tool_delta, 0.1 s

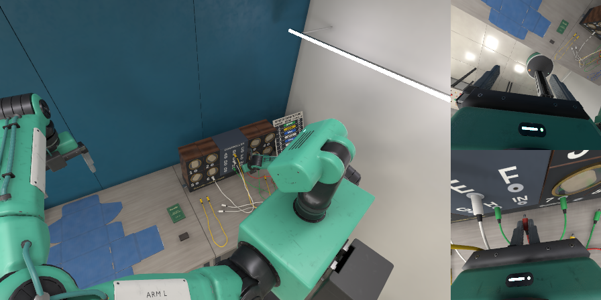R 143 1194 1035, -24 85 47, 89 0 46, 11. L -398 503 397, 0 100 0, 71 0 70, 110. Base. Camera 1283, 1 70 71, 100 -1 0

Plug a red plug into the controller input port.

R506500504500501500489 L500500500 B500500500
